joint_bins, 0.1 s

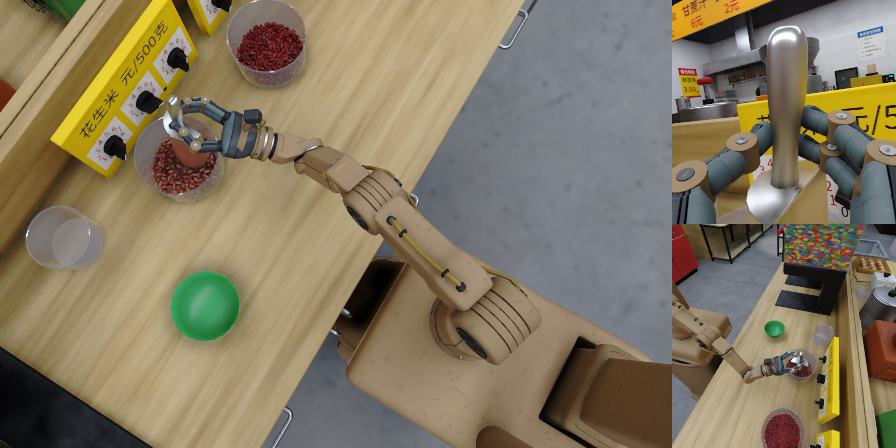R joints 17 93 48 114 99 -90, 618 -34 1030, 85 35 40, 42 -90 -11, 10, tips 0 -11 120, 10 15 122, -10 11 121. Torso joints 485. Camera 236 118 1842, 9 -16 -98, -86 -51 0

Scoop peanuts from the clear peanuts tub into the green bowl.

129 123 131 122 124 126 0 128 128 128 128 128 128 128 128 128 128
